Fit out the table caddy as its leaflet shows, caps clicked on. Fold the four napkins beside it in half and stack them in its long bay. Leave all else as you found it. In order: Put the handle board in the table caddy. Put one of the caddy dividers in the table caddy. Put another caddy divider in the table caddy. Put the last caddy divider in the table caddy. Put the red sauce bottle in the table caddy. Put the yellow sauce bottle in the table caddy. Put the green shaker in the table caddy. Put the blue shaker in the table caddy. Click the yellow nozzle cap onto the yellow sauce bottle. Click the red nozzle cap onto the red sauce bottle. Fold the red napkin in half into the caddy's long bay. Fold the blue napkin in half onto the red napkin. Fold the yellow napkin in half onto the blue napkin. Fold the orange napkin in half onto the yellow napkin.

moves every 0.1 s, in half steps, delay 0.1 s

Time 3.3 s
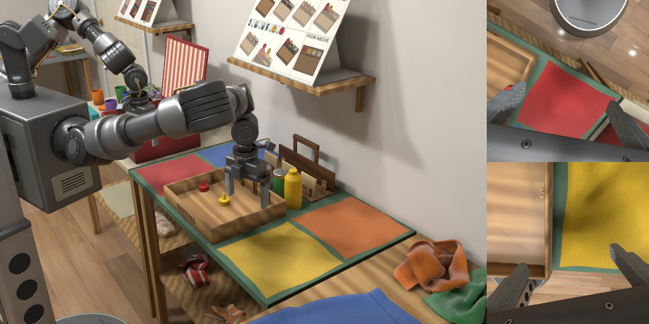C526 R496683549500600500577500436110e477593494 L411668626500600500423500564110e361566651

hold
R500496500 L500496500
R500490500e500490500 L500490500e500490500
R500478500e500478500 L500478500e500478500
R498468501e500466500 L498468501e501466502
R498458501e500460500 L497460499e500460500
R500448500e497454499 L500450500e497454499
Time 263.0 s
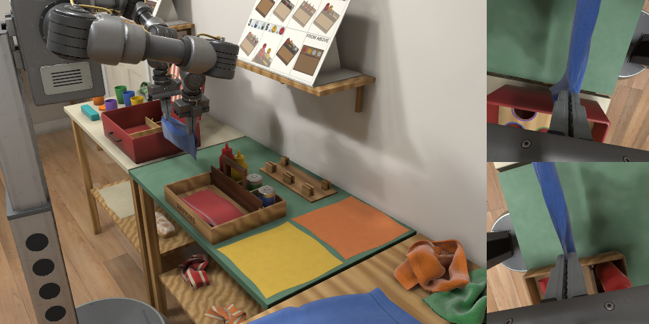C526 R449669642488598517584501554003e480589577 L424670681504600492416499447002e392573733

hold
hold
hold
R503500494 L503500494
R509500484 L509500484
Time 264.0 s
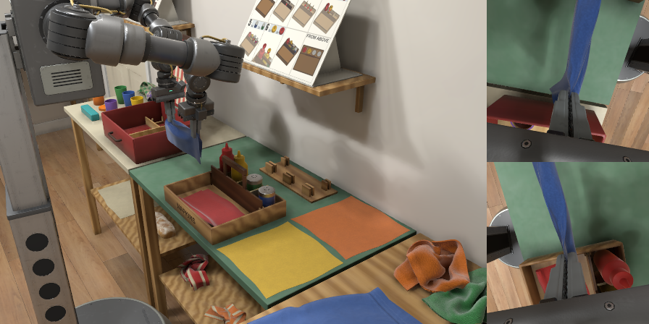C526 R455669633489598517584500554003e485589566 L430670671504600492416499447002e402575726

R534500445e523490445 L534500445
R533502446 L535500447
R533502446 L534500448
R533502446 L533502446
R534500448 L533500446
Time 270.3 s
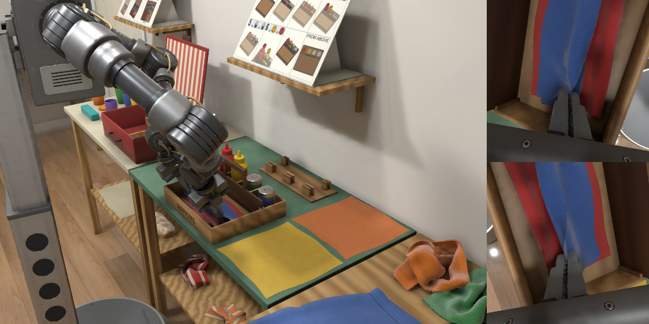C526 R474706568521590537577461550003e471608488 L449706606539592510423539450002e424616656

R494506497 L494508497503500496500
R499502498502500499500
R500500500
hold
hold
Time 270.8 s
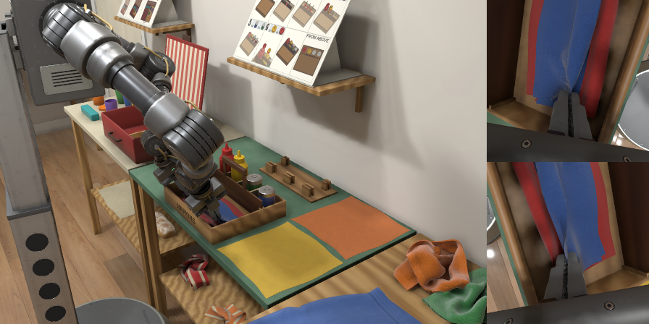C526 R473707567523590538577459550003e470608487 L448708605541591512423541450002e423617655

R500500500500500500516 L500498500500500500516
hold
hold
hold
hold
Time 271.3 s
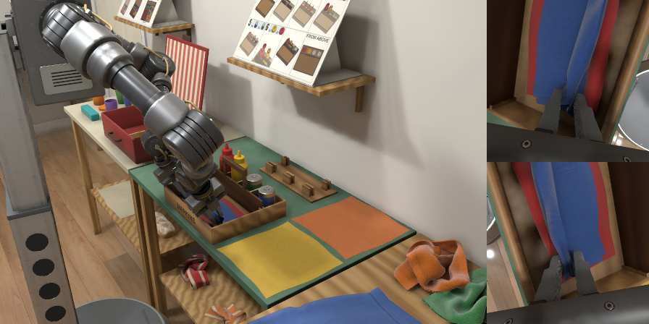C526 R473707567523590538577459550019e470608487 L448707605541591512423541450018e423617655

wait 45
R500498500
hold
R501498502 L499498503
hold
hold
L500500500
hold
hold
R499500498 L499500498498500501500
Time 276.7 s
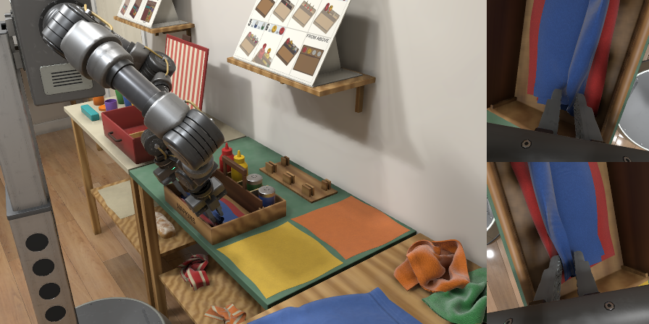C526 R473707567523590538577459550019e470608487 L448707606541591512423541450018e423617655

R497500499498500501500 L497500499497500504500
R496500497496500505500 L497500499496500505500
R497498499495500507500 L496500497497500506500
R495500498496500509500 L495500498495500507500
R492500498494500510500 L494500497494500510500
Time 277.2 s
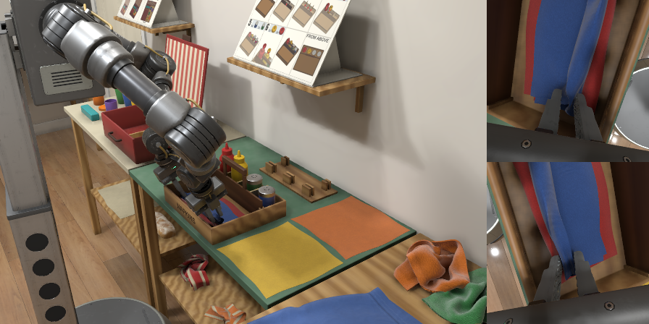C526 R472707567519591536578464551019e471607488 L447707605537593509422536449018e423616657

R493500495494500510500 L494500497494500510500
R494500497493500508500 L495500496494500510500
R494502497494500510500 L494500497494500510500
R494500497494500510500 L494500497494500510500
R494498497494500510500 L494500497493500508500
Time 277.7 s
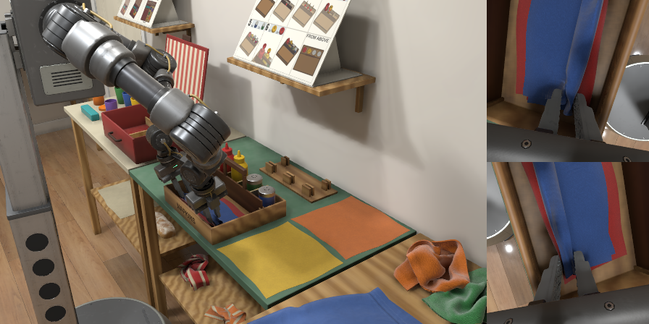C526 R470707565511595531581474552019e474606491 L445707604528596504419526448018e424616659

R494498497494500510500 L494498497493500508500
R494496497494500510500 L494496497494500510500
R494492497493500508500 L494492497494500510500
R494490497492500511500 L494490497494500510500
R494490497492500511500 L494490497494500510500
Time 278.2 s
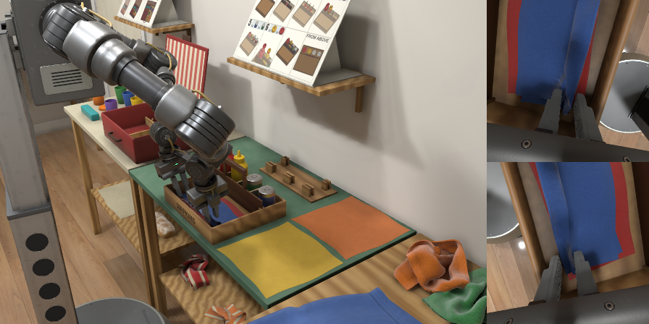C526 R469706564502597525583484553019e476604494 L444706603520598498417516446018e424615662

R495486498495500507500 L494486497495500507500
R494482497496500505500 L494482497497500506500
R495474496497500504500 L494476497497500504500
R496470497 L496472497
R497470499 L500470500
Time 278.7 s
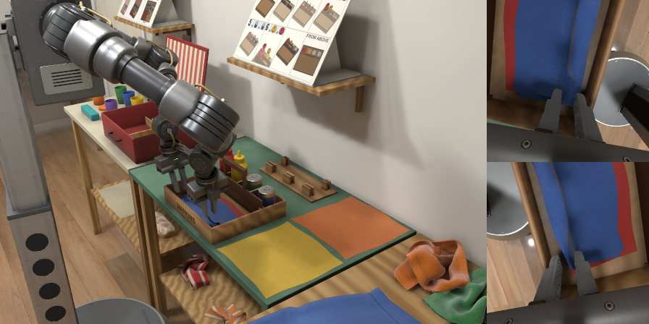C526 R467700563498597522584490554019e478601494 L443701602515599495416510446018e425612663

R501472502499500503500 L503470501499500503500
R507472505497500504500 L506472503498500505500
R511474508497500506500 L511474508499500507500
R513474511497500506500 L515474510499500507500
R515474510497500506500 L515474510499500507500
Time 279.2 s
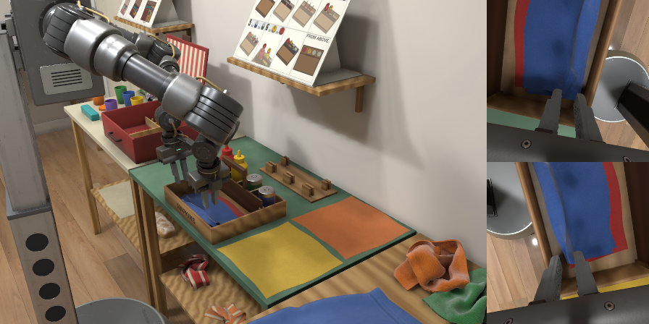C526 R469693565494598520584494554019e481597496 L445694603511599494416506446018e428608665

R515476510498500505500 L515476510497500506500e515470510
R514476509498500505500 L514476509497500506500e520460508
R513478507496500505500 L511478508498500505500e516466505
R511480508496500505500 L510480506500500504500
R508484507 L507486505500500504500
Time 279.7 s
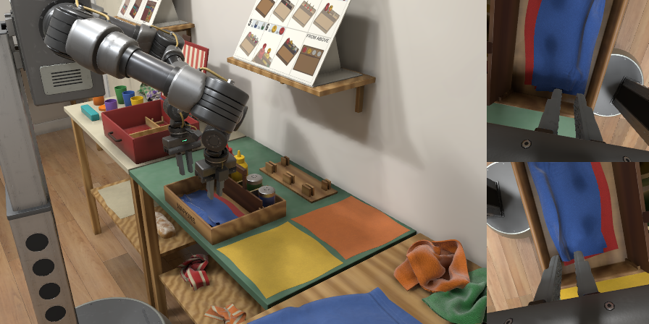C526 R473687567490598518584499554019e484593499 L448688605506600493416501446018e432600667

R505490504499500503500 L505490504
L503494501
hold
hold
hold
R501504502
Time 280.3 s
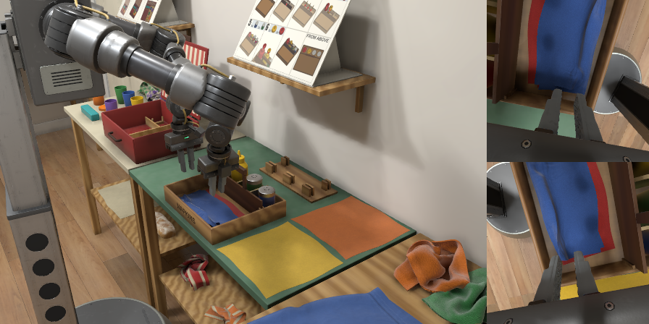C526 R473686567489598517584500554019e485592500 L449686606505600493416500446018e432599667

R503510501e503498505
R507520501
R510528502
R510536502
R515540503
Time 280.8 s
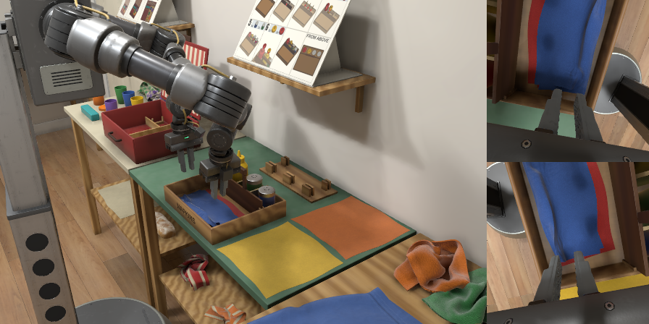C526 R475691568489598517584500554019e485594502 L449686606505600493416500446018e432599667

R515542503
R515544503
R512544501
R507542501
R503538501
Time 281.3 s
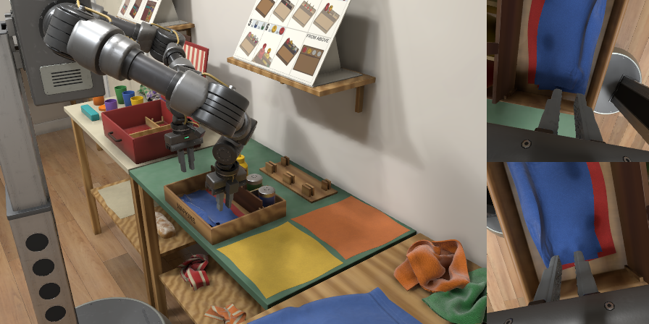C526 R479702568489598517584500554019e483601505 L449686606505600493416500446018e432599667

R503532501
R501524502
R500518500
hold
hold
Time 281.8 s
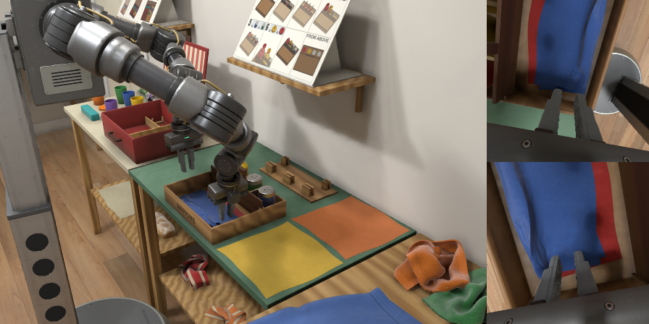C526 R479709568489598517584500554019e482604507 L449686606505600493416500446018e432599667

R500500500
hold
R498500501
R497500499
R494500497498500501500
R492500493497500504500
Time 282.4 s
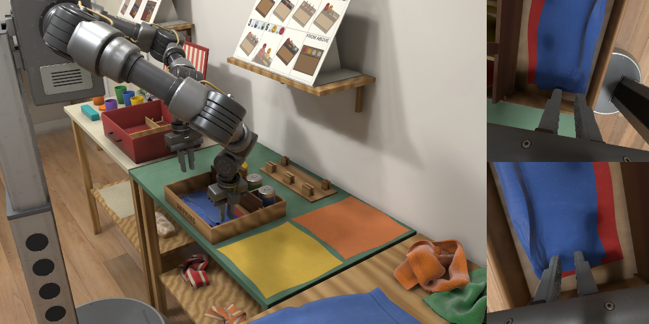C526 R479709568489598517584500554019e482604507 L449686606505600493416500446018e432599667

R490500494
R490500494497500504500
R487500493497500504500
R487500493497500504500
R487500493497500504500
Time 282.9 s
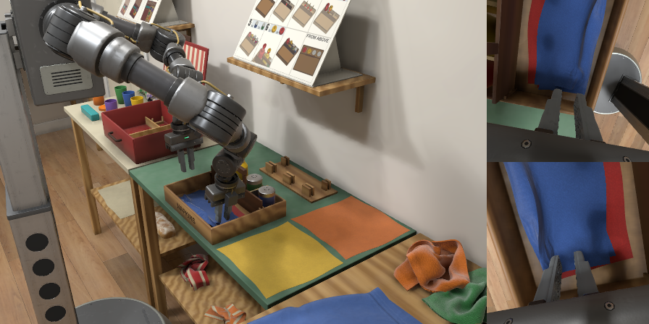C526 R476709566486598515584504554019e482604507 L449686606505600493416500446018e432599667

R489500492497500504500
R489500492497500504500
R489500492497500504500
R487500493497500504500
R487500493497500504500
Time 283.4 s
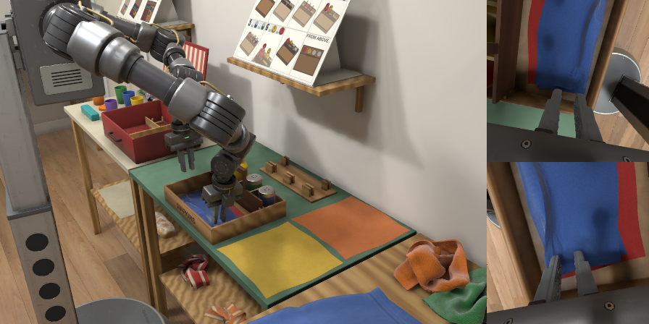C526 R473709564482598513584508554019e481604506 L449686606505600493416500446018e432599667

R487500493497500504500
R489500492497500504500
R489500492497500504500
R490500494497500504500
R488500495
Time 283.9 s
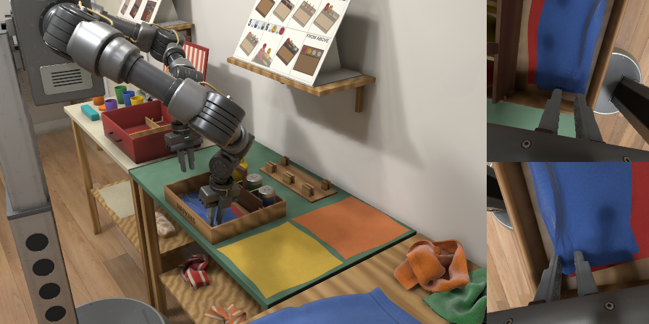C526 R470709563479597511584512553019e481605506 L449686606505600493416500446018e432599667

R491500496499500503500
R494500497499500503500
hold
hold
R500500500
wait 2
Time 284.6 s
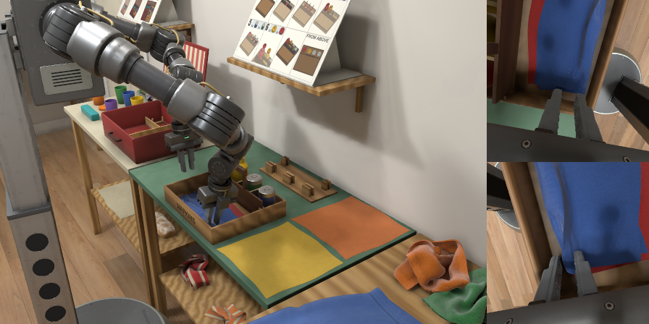C526 R469710562478597510584514553019e481605506 L449686606505600493416500446018e432599667

R500496500e505492502
R500488500
R501478502502500499500
R501470502503500496509
R502460504502500495500
R505454504502500495529
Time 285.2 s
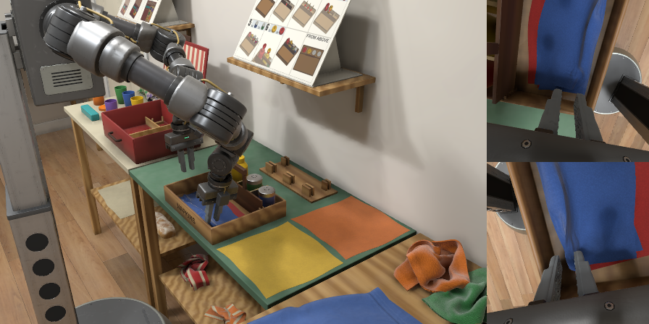C526 R469705562479597511584512554019e482601504 L449686606505600493416500446018e432599667

R506452508503500494500
R507450510502500492530
R508450511502500492500
R509450513502500492522
R508456511501500493500
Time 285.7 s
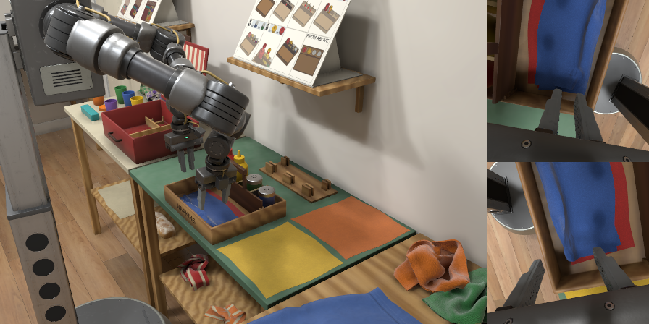C526 R471692564486598513584505554075e484594501 L449686606505600493416500446018e432599667

R507462510501500493508
R506470508502500495500
R505478504
R502488504
hold
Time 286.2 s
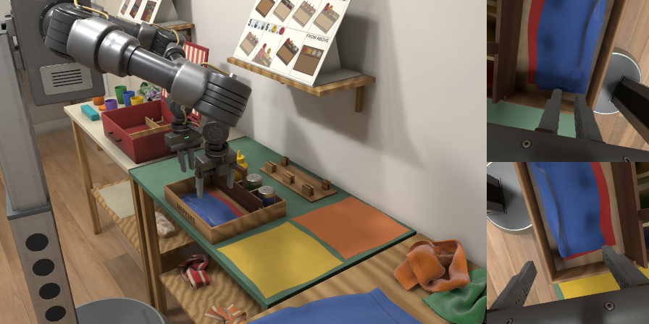C526 R473684566491598514584500554090e486591500 L449686606505600493416500446018e432599667

hold
hold
B500500499
B500500495
B499500488
B499500480
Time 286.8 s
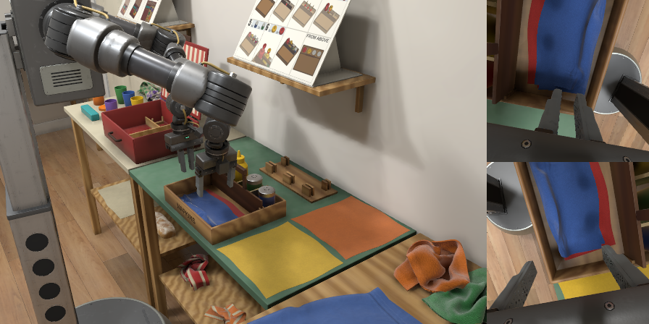C526 R472684566490598514585500553090e484591499 L449686605505600493416500446018e433599666

B499500472
R498500496 B498500465
B498500458
B498500451
B497500445
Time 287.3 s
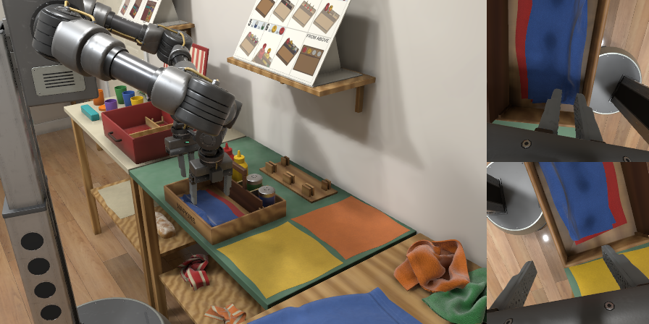C526 R469684551492598516591500542090e471591482 L450686594504600492410500457018e443599655

L499500498 B497500439
B497500433
R499498498 B497500429
B496500425
B496500422
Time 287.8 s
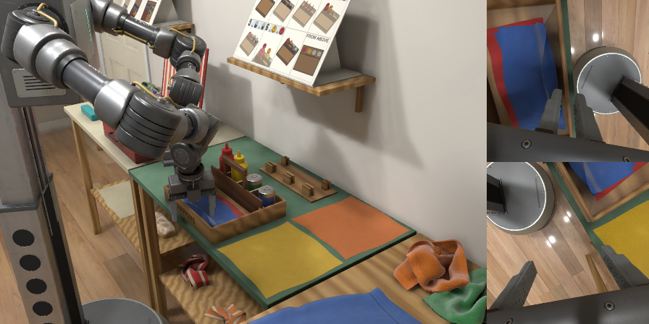C526 R456684526496598517598500520090e441591457 L448686571502600491402500479018e456599631

R498500501499500498500 B496500419
R498500501 B495500415
B495500414
B496500412
B496500413
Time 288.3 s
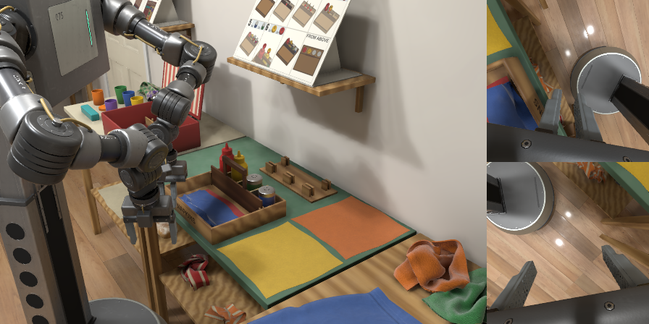C526 R432684498502599517599500490090e397591437 L438686544500600491400500510018e464599599

B496500413
L500500500 B495500415
B496500415
B496500418
B496500421
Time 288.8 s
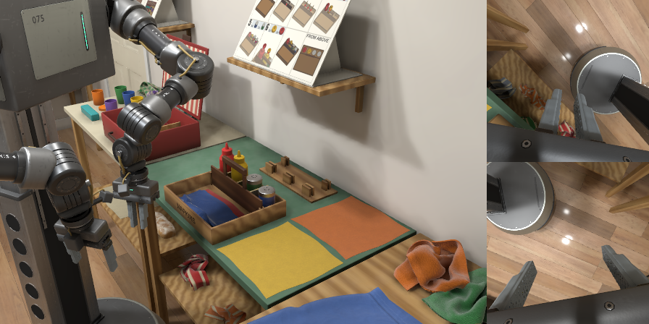C526 R401684479507599515591500460090e349591432 L420686521497600492408500540018e461599565

B496500426
B496500429
B496500435
B497500441
B497500446
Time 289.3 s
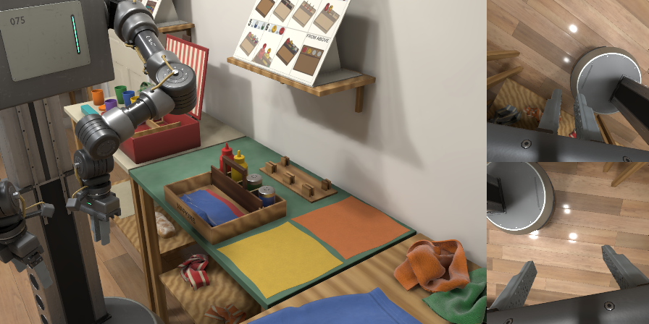C526 R371684471511599513578500438090e309591439 L400686506495600493422500562018e452599540

L503500501 B498500453
L503500501501500502500 B498500460
R503500501 B498500467
B498500474
L501498502 B499500482
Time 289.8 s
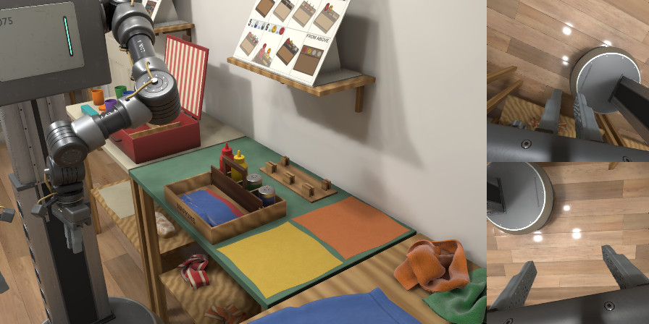C526 R352684470513599511568500426090e289591447 L387686501493600494432500573018e444599527

B500500490
R503500501 L503500501 B501500497
B507500500
B517500501
R503500496 B529500501
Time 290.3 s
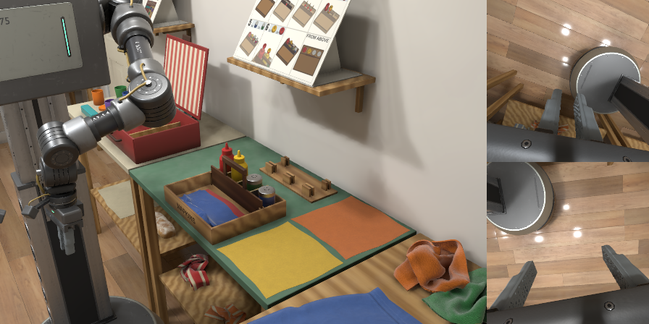C526 R350683470513599511565499424090e288591445 L386686499493600494434500575018e445599523

R503502494 B539500502
B548500502
B556500502
B563500501
B566500501
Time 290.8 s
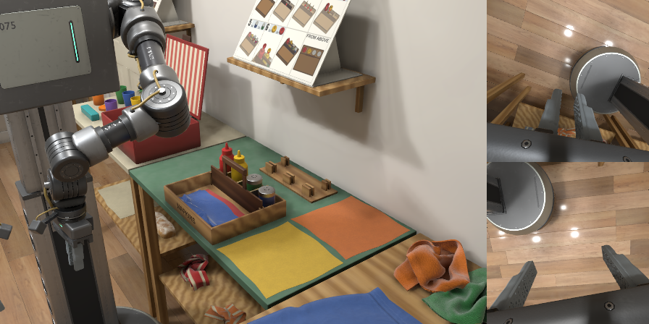C526 R363683449513599511566500424090e302591423 L399686479493600494434500575018e459599501

B568500500
B569500500
B570500500
B568500500
B565500500
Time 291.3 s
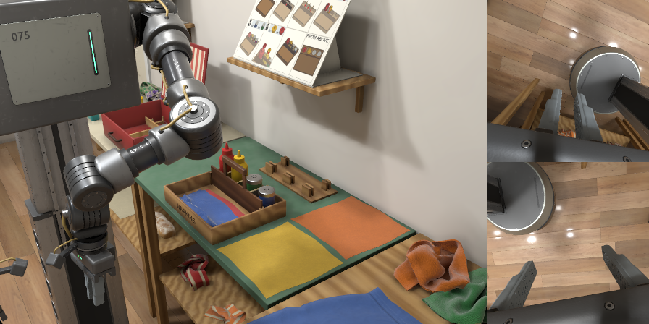C526 R383684419513599511566500425090e322591393 L419686448493600494434500575018e479599471

B559500500
B551500500
B543500500
B533500500
B524500500
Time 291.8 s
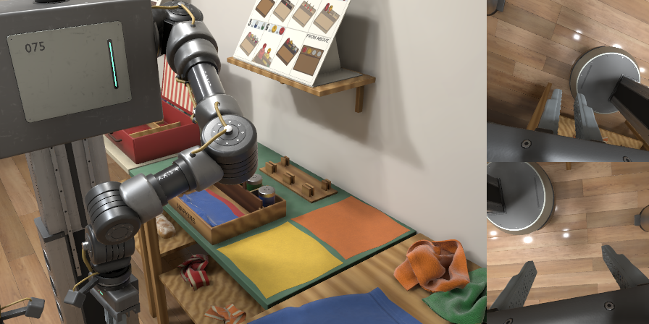C526 R398684395513599511566500425090e336591372 L434687425493600495434499575018e493599450

B513500500
B504500502
B500500505
B500500512
B501500520
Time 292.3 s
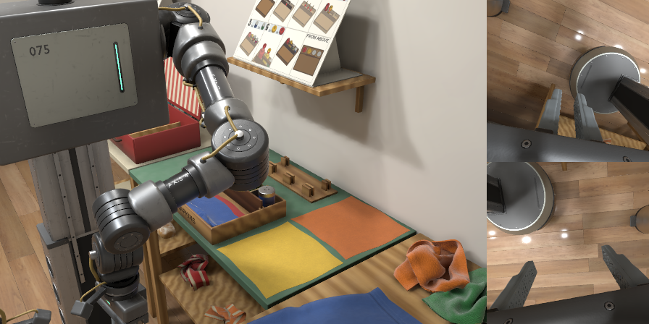C526 R402683392513599511567500425090e340591368 L437686422493600494433500574018e495599449

B502500528
R505502497 L506502499 B502500534
R504500500500498500500 B502500541
B503500548
B503500553
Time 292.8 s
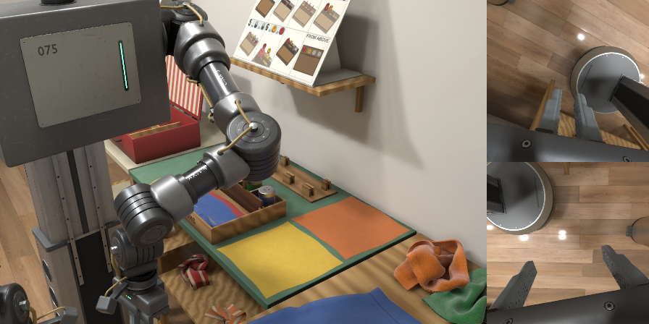C526 R417684392511599513576500434090e360591360 L448686426494600494425500566018e503599461

B503500558
B504500564
B505500570
B504500573
B504500577
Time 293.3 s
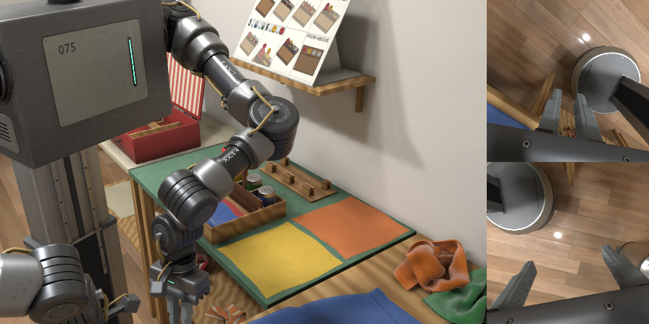C526 R444684397508599515588500453090e397591354 L467686437495600492412500547018e513599485

B505501579
R501498502 B505501582
L501500502500498500500 B505501585
B505501587
B505501589
